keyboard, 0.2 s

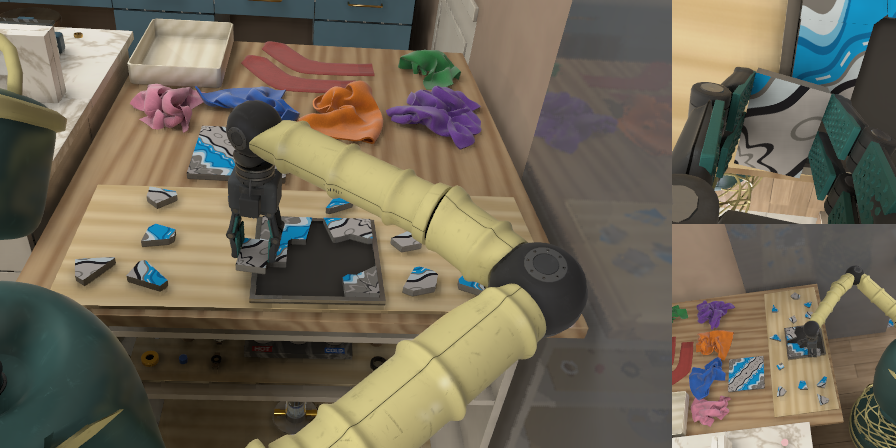R -95 721 880, 0 100 1, 99 0 -12, 51. Base. Camera 1615, 4 60 80, 100 -6 0

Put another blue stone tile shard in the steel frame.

> d23 f6 s15 q6 x9
